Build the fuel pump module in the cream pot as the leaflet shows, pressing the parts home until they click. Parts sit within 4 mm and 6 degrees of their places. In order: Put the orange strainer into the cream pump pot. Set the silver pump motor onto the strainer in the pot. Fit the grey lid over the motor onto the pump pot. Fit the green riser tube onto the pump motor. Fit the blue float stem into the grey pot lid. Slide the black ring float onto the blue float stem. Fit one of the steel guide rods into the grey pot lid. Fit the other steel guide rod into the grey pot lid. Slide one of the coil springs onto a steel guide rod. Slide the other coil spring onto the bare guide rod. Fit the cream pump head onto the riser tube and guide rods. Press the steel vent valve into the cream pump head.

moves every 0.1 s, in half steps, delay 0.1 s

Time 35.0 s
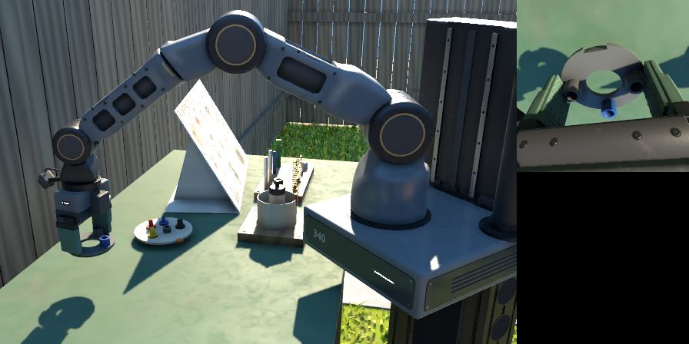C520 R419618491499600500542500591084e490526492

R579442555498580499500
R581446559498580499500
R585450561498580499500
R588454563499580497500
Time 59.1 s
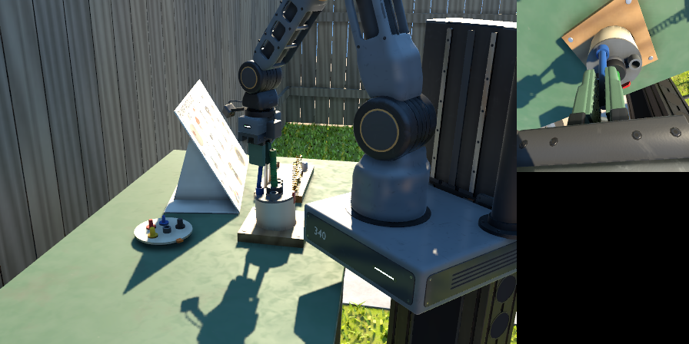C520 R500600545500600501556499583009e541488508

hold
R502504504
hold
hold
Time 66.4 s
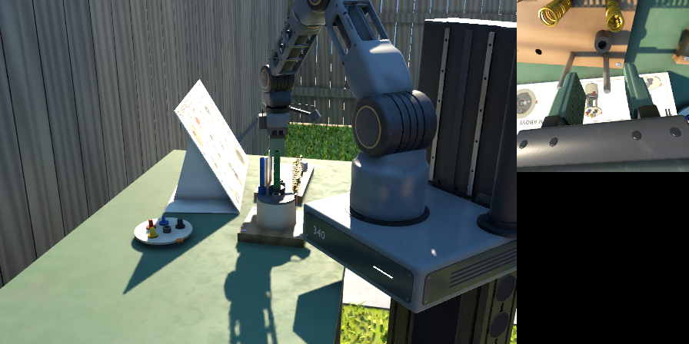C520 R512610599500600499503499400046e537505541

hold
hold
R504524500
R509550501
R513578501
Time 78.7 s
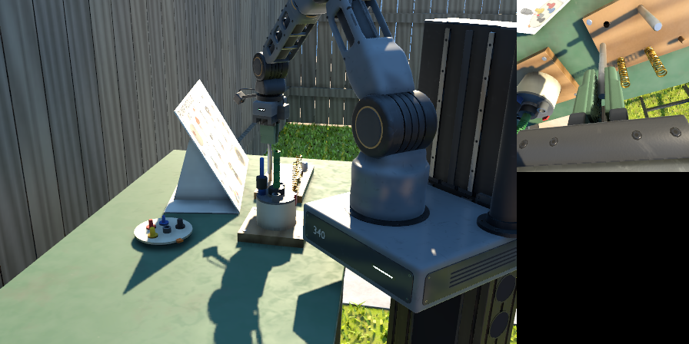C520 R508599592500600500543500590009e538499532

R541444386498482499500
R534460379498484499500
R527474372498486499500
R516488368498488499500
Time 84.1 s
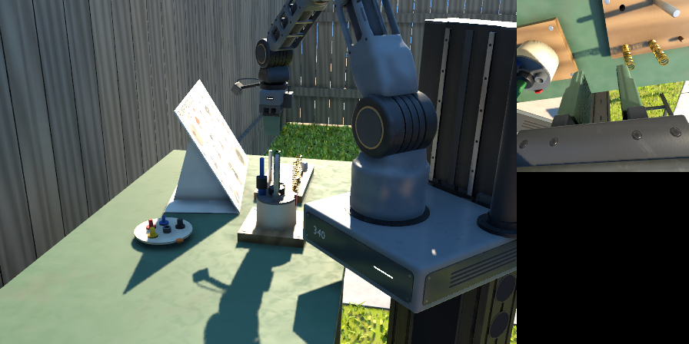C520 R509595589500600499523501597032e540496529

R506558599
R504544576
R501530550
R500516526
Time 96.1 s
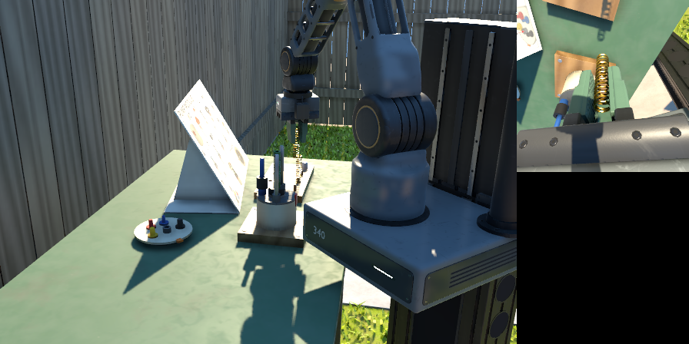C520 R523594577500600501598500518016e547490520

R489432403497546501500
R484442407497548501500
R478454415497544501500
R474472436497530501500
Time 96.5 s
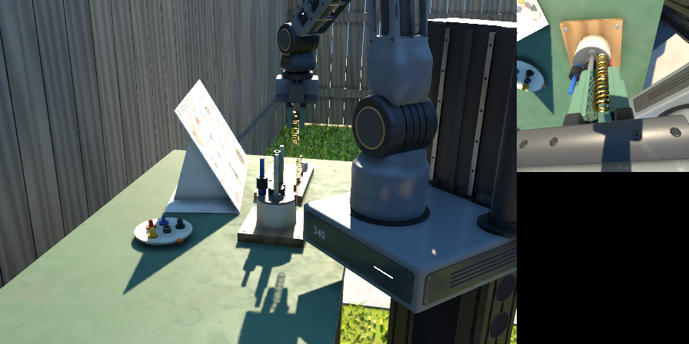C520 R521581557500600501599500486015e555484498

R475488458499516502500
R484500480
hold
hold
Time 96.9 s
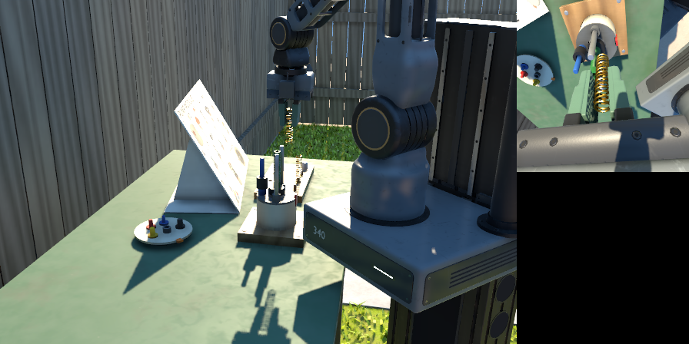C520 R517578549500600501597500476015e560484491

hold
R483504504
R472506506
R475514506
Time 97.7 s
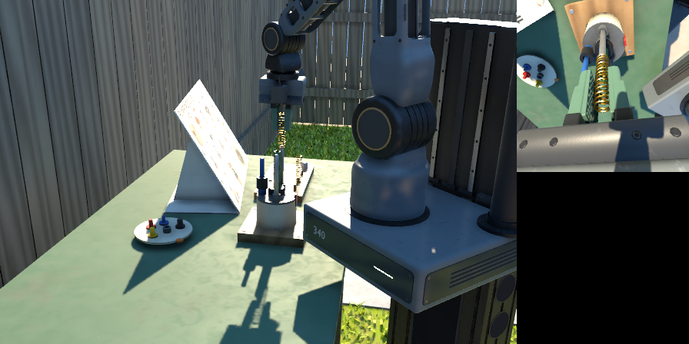C520 R513580550500600500597500476015e557484495

hold
R500520500
R499542502
R499566502
R499578502
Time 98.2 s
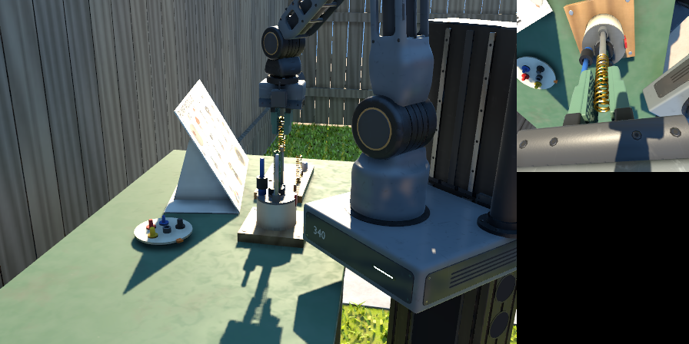C520 R513584550500600500597500476015e555484497

R502576501
R500566500
R500548500
R500532500
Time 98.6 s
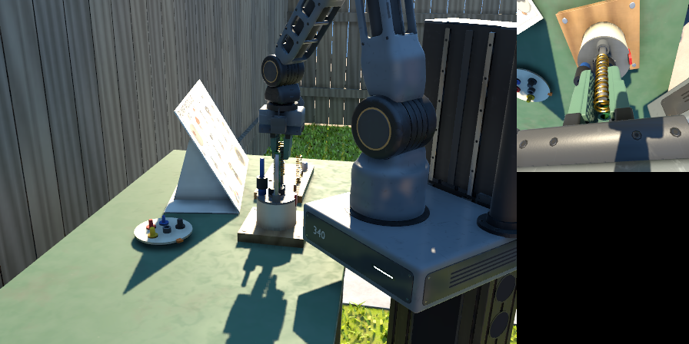C520 R513599550500600500597500476015e548486506

R502518501
hold
hold
hold
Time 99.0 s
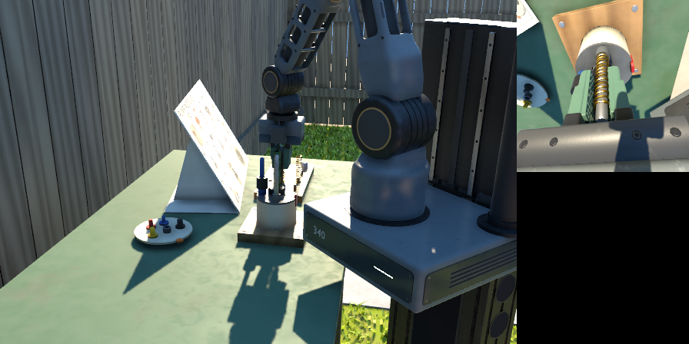C520 R513603550500600501597500476015e545487509

R499502502500500500510
hold
hold
R500502500
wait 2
R500498500
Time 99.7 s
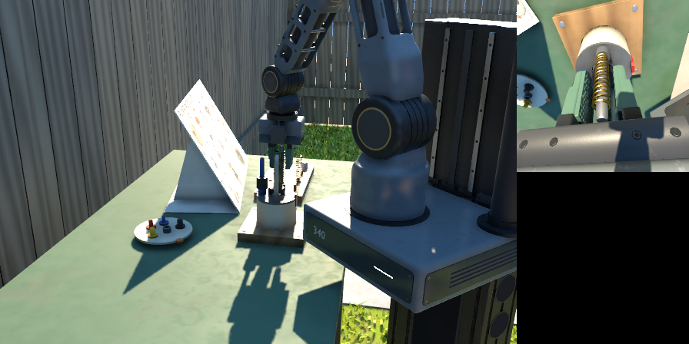C520 R513603550500600501597500476025e545487509

R499478502
R499454502
R502436501
R502432504
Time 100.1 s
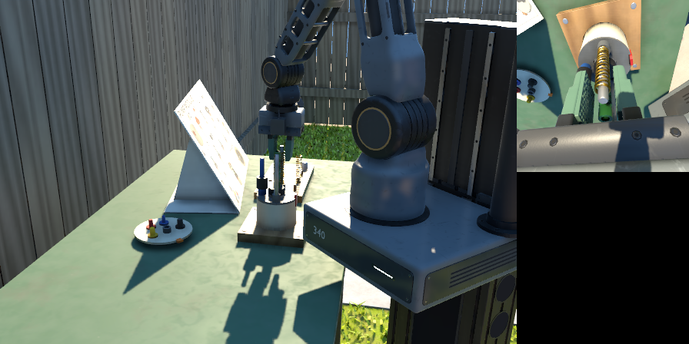C520 R512596550500600501597500476025e548486505

R507440523
R512458548498500499513
R522486585
R529512611
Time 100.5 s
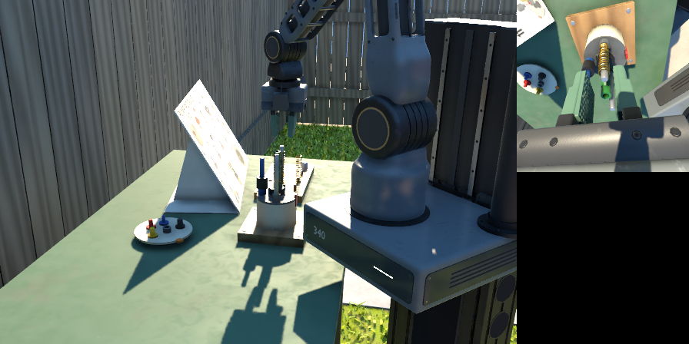C520 R514585556500600500597500476026e553485500

R531540622
R531558619500498500500
R530572616
R530578614
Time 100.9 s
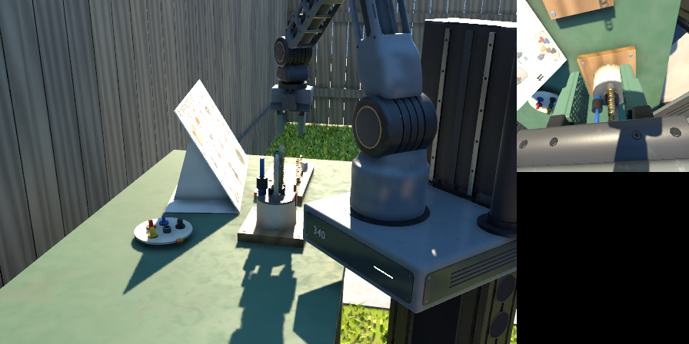C520 R521593580500600499597500477038e547489518

R528576608503500499500
R526568597
R518552576
R512536552
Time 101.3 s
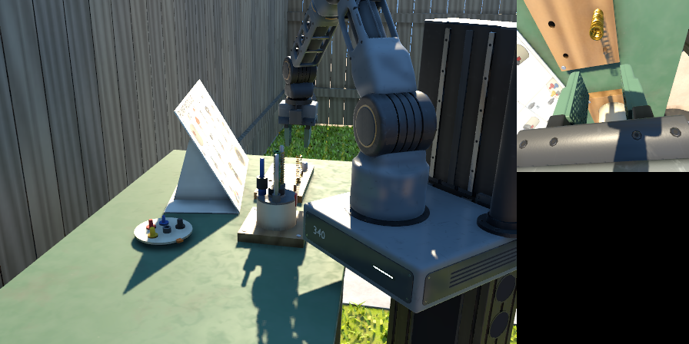C520 R526607601500600499597500477038e544501538

R506518528
hold
hold
hold
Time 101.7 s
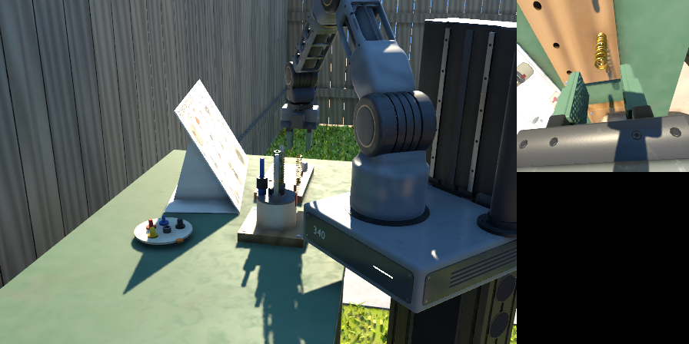C520 R527610606500600500597500477038e544506544

R498520506
R499540509
R499556509
R500558504
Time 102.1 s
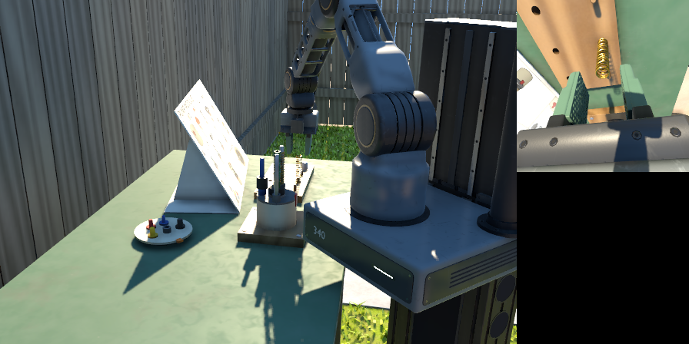C520 R527615607500600500597500477038e544508546

R500552500
R500540500
R500522500
hold
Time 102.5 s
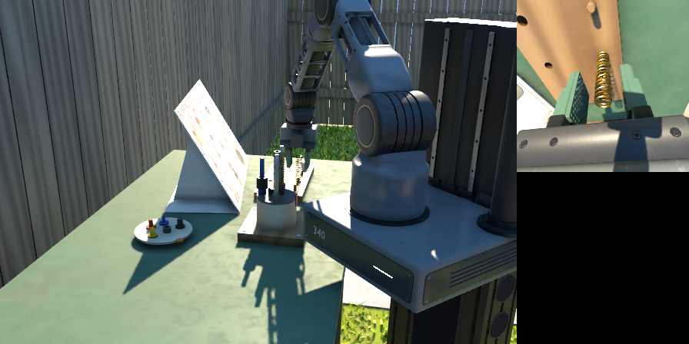C520 R527624608500600500597500477038e543513551

R500502500
R500502500500500500474
hold
hold
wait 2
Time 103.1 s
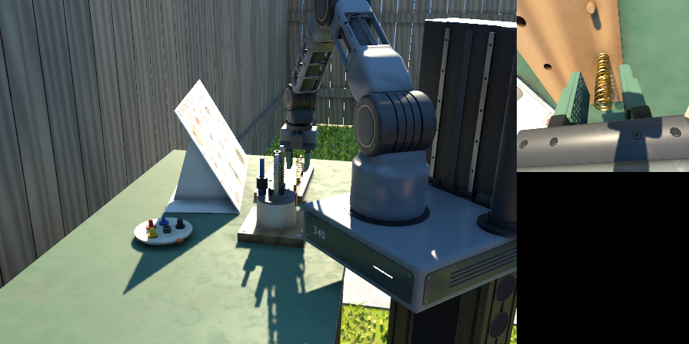C520 R527624608500600500597500477032e543514551

hold
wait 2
R502502501500500500495
hold
hold
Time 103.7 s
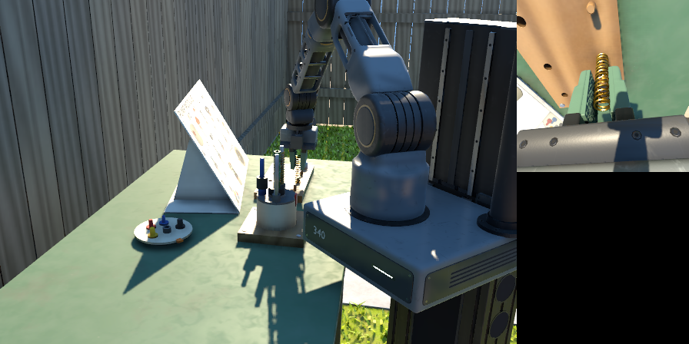C520 R527624608500600500597500477016e543514551

hold
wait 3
R499480502
R499456497
R499436483
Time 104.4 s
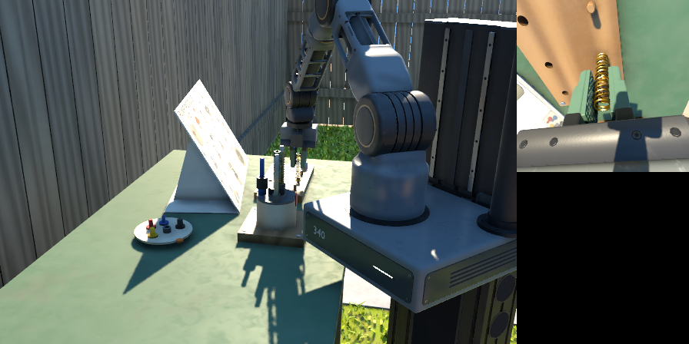C520 R527621608500600500597500477016e543513550

R501428461
R502424433
R505426406
R507434393
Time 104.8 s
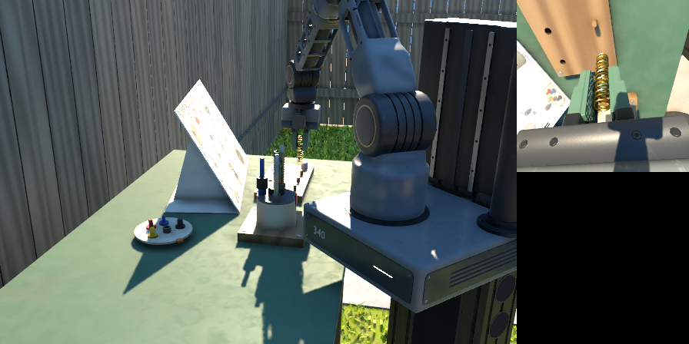C520 R528606598500600501597500477016e545502539

R506442386
R506448383
R505450380
R502452378498498499500
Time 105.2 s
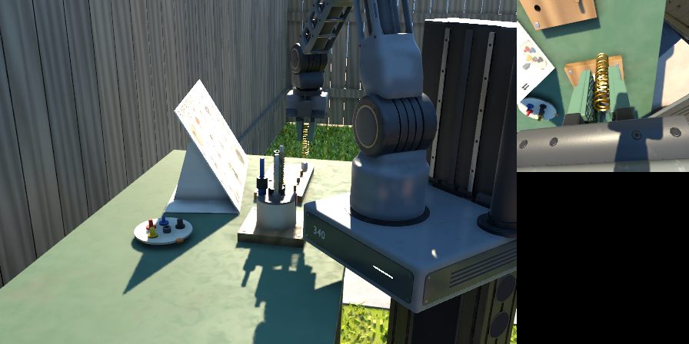C520 R529593574500600501597500477016e550489517

R496454379
R480456383497498501500
R461458390497498501500
R441466403
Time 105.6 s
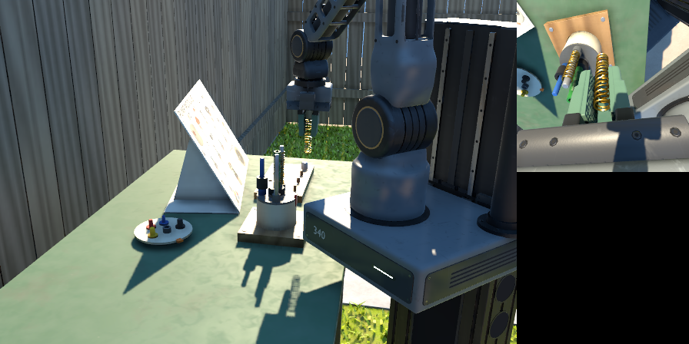C520 R527583550500600501598500478016e559484492

R430474420497498501500
R438484444
R453490465
R475496484
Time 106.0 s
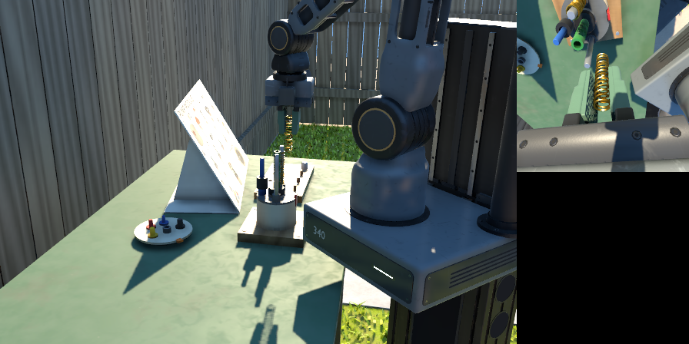C520 R515578535501600500598499479016e566485484

hold
hold
hold
R486506503
R475508506
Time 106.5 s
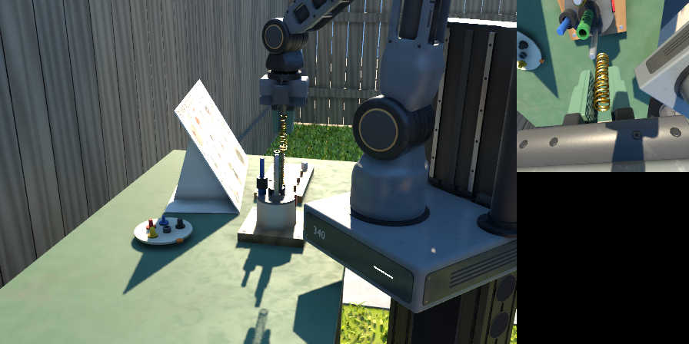C520 R513578533500600500598500479016e566485485

R477514507
R491518504
R500514500
hold
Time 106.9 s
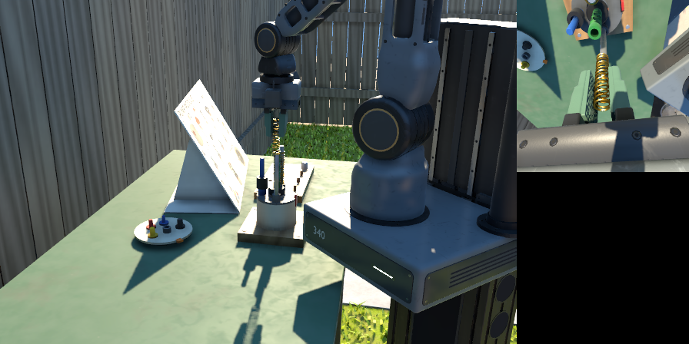C520 R509580534500600500598500479016e563484489

hold
R499520502
R499542502
R499564502
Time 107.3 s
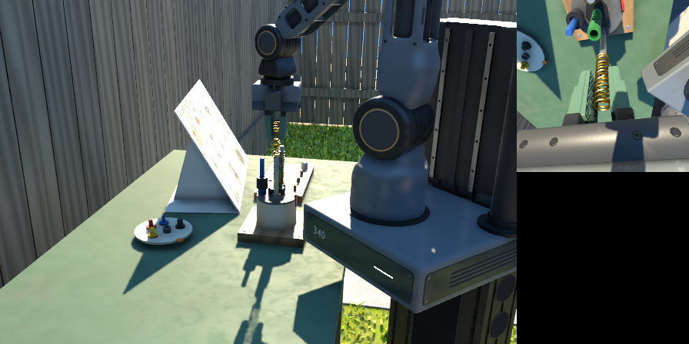C520 R509581534500600500598500479016e562484489

R499576502
R499576502
R499566502
R500548500
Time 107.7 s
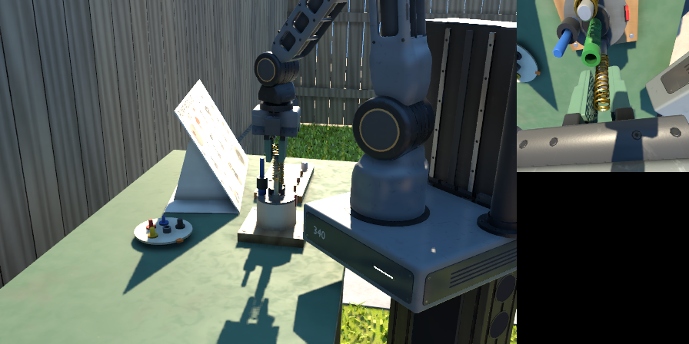C520 R509596534501600500598499479016e553484497

R500532500
R502518501
hold
hold
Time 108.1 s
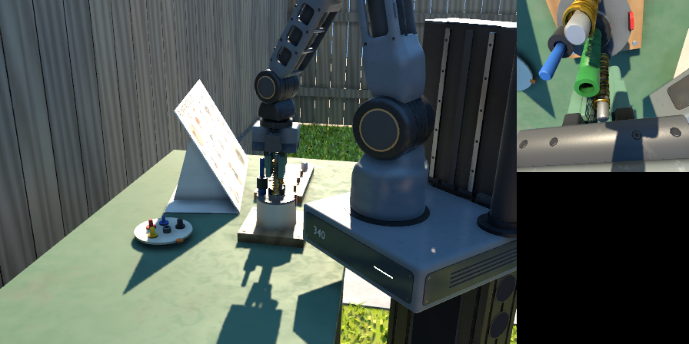C520 R509603534500600500598500479016e547485501

R500504500500500500510
R500504500500500500509
hold
hold
hold
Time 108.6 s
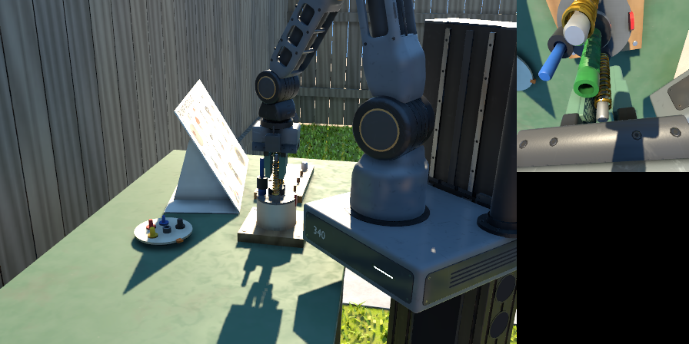C520 R509603534500600500598500479023e548485501

hold
R499498502
R499478502
R499454502
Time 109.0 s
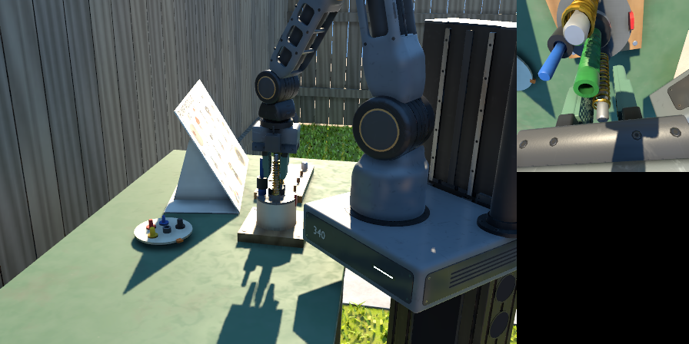C520 R509602534500600500598500479025e548485501

R500434500
R496424500500498500500
R471428501500490500500
R443442500500478500540
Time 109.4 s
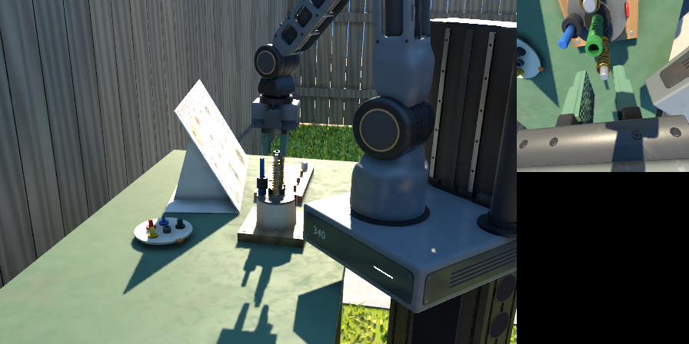C520 R508588534500600500598500480025e557484494

R408466499500460500540
R384492500500448500540
R377528500498440499540
R383560501500440500540
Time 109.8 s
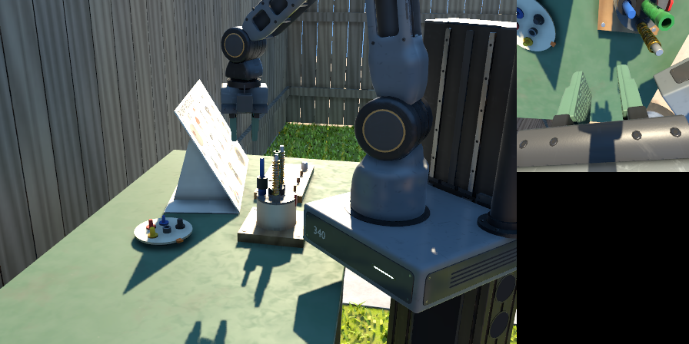C520 R488582534500600500600500510037e551485497

R397588501500444500540
R409602501500452500540
R415608503499460502535
R417608504501468503500
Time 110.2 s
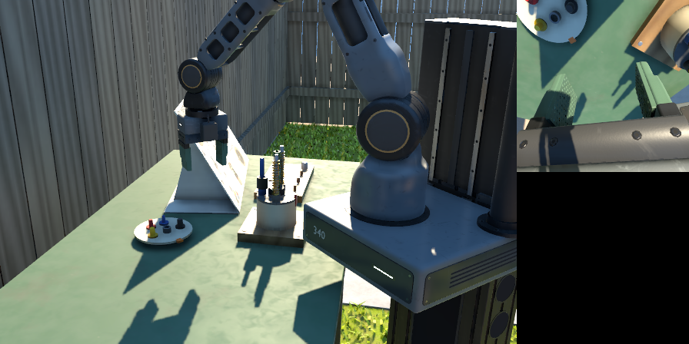C520 R468599534501600500589499546073e528492506

R419602501501474503500
R425590499501480503500
R439568499501486503500
R457546501502492501500
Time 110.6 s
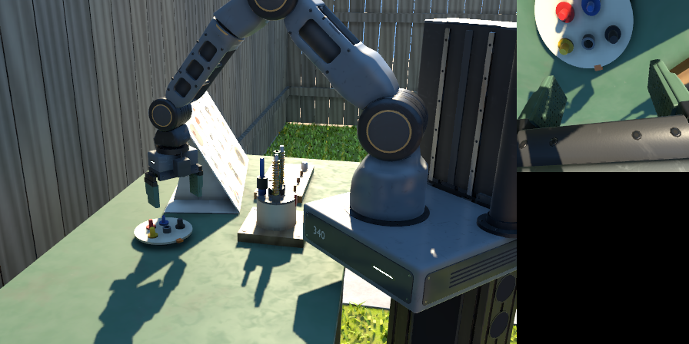C520 R452618534500600500580500560094e508506512

R477524502500496500500
hold
hold
hold
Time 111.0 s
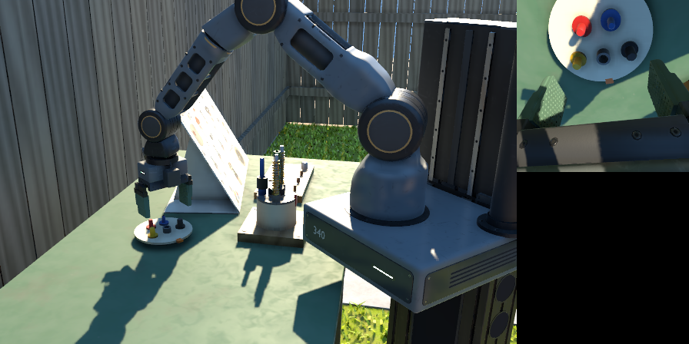C520 R448622534501600500578500563094e503512513

R497530505
R495558508499498502500
R497570508
R497558505
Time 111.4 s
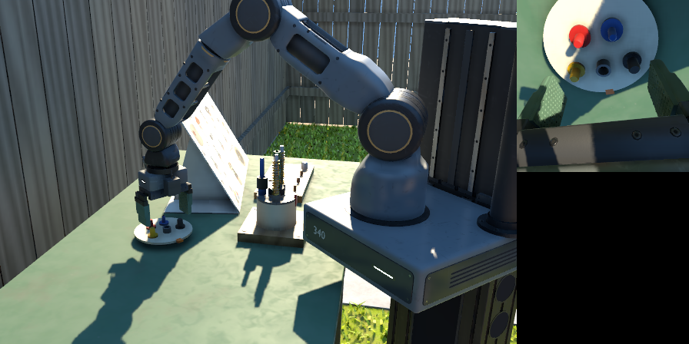C520 R447629535500600499578500563094e500516514

R499536502
R500516500
hold
R500504500500498500460
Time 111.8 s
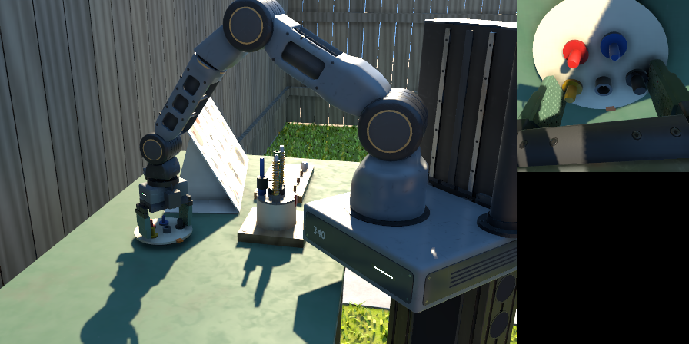C520 R447635535500600500577500563094e497521515

R500504500500498500460
R500504500500500500460
R500504500500500500460
R500504500499500502490
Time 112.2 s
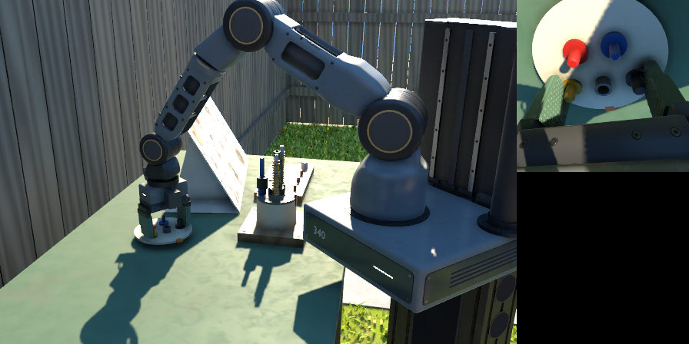C520 R447635535500600500577500564084e497521515

R502504501499500502490
R502504501500500500490
hold
hold
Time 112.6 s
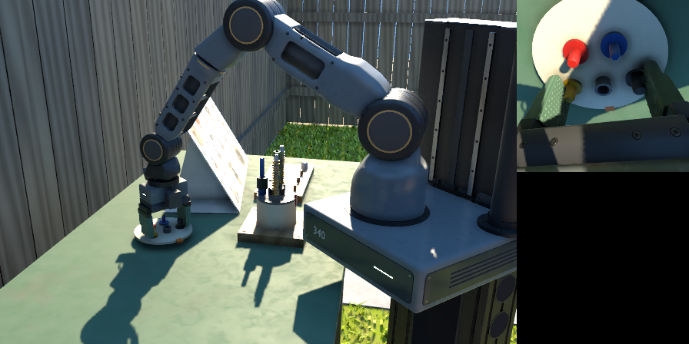C520 R447635535500600500577500564083e497520515

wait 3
R503482499500504500500
R507458500500510500500
R522428500499524502500
R537408498499536502500
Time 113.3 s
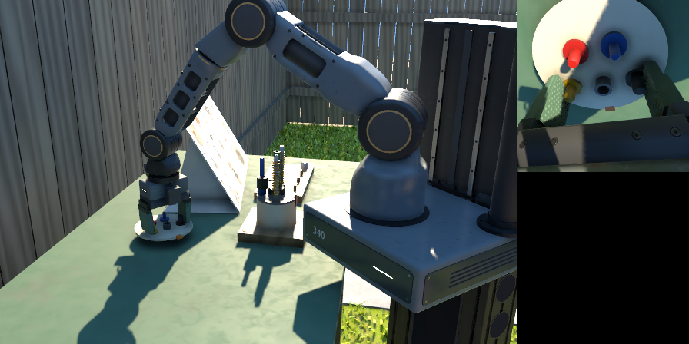C520 R447631535500600500579500561083e499518515

R548394500500544500500
R554388501500548500500
R559388504498550499500
R562390506498548499500
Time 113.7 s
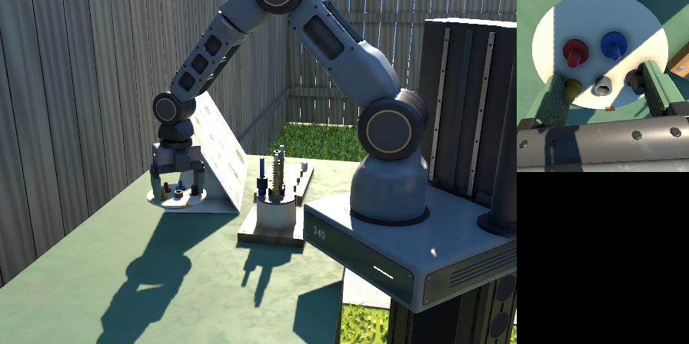C520 R456610534499600500593501536083e513502511

R568394508499546497500
R576400511501544498500
R590412512500540500500
R600426514500538500500
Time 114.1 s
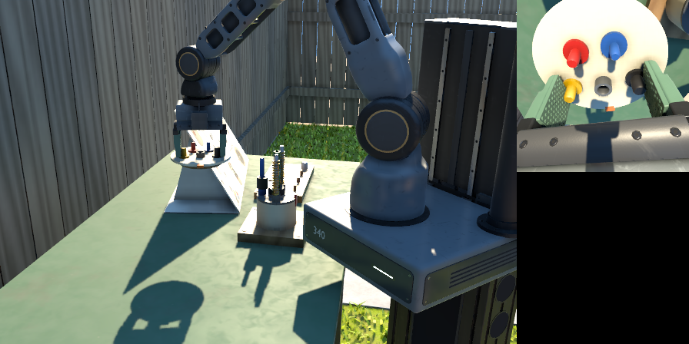C520 R470588536499600500600501504083e532490505

R611452516498532499500
R618480516499526497500
R614510515499516497500
R601530512501510498500
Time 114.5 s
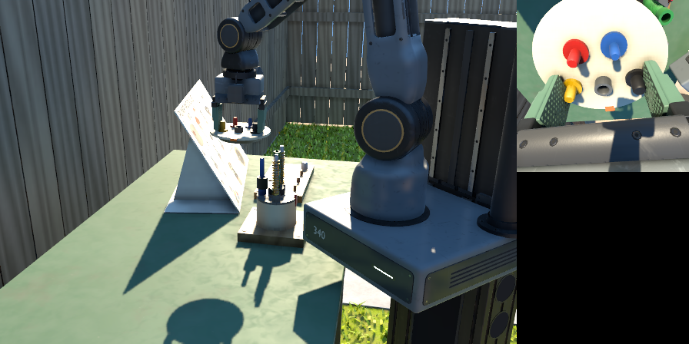C520 R492577538499600500598501480083e552484497

R575534510
R548528507
R524516503
hold
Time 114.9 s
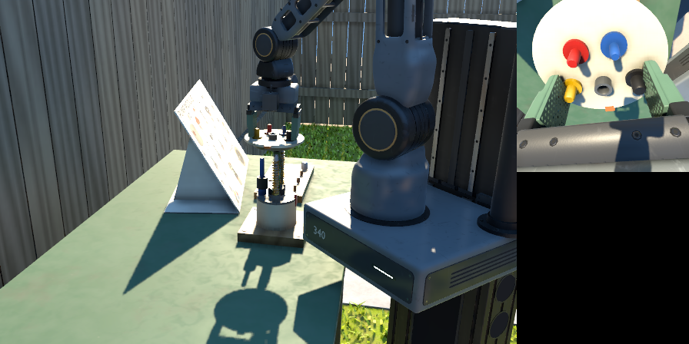C520 R508583540499600500597501476083e558484493

R501502503
hold
hold
R500506500
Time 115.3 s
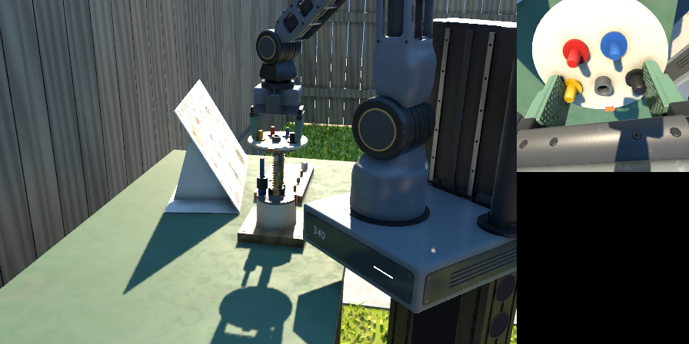C520 R509584540500600500597500476083e558484492

R498510499
R498514499
R499514502
R501514503
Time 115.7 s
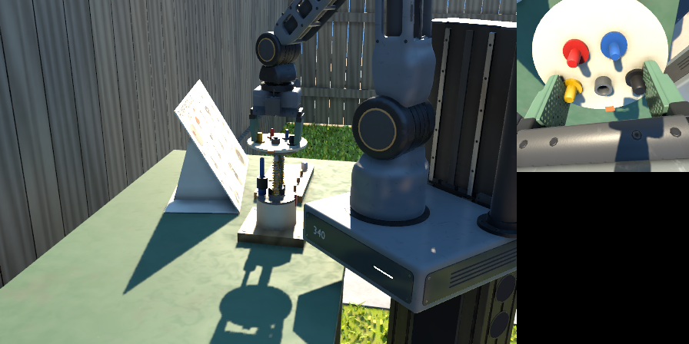C520 R509585540500600500597500476083e557484493

R501512503
R500512500
R500512500
R500514500
